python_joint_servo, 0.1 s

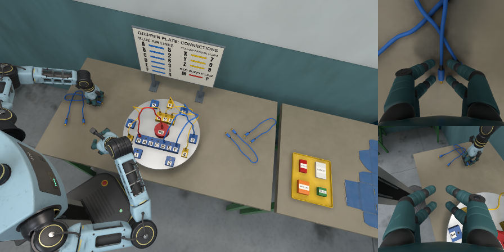R joints 59 34 -54 121 98 -80 57, 333 33 1057, -22 64 -73, 93 37 5, 17, tips 18 -17 131, 19 17 131, -19 17 131, -19 -17 131. L joints 41 75 -65 99 74 -70 -121, 414 404 797, 0 0 -100, 83 56 0, 20, tips 19 18 131, 19 -18 131, -19 -18 131, -19 18 131. Torso joints 705. Base. Camera 390 -414 1939, 30 29 -91, 80 -60 7
right.servo_j([1.036, 0.586, -0.938, 2.117, 1.706, -1.400, 0.994])
right.gripper.move(0.017)
right.move_thumb(0.018, -0.017, 0.131)
right.move_index(0.019, 0.017, 0.131)
right.move_middle(-0.019, 0.017, 0.131)
right.move_ring(-0.019, -0.017, 0.131)
left.servo_j([0.721, 1.310, -1.135, 1.734, 1.294, -1.218, -2.118])
left.gripper.move(0.020)
left.move_thumb(0.019, 0.018, 0.131)
left.move_index(0.019, -0.018, 0.131)
left.move_middle(-0.019, -0.018, 0.131)
left.move_ring(-0.019, 0.018, 0.131)
torso.move(0.705)
base.move(0.000, 0.000, 0.000)

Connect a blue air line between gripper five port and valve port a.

right.gripper.move(0.018)
left.servo_j([0.711, 1.329, -1.136, 1.739, 1.300, -1.203, -2.128])
left.move_middle(-0.019, -0.017, 0.131)
